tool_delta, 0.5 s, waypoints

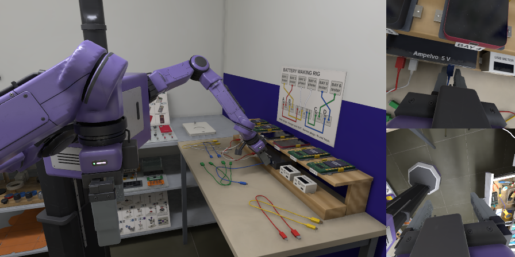R -128 241 333, 0 100 0, 21 0 -98, 94. L 326 487 1049, 53 84 13, 24 0 -97, 20. Base. Camera 556, 0 30 95, 100 1 0

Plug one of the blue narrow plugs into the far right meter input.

R500500500500500501500 L497499470500500500500
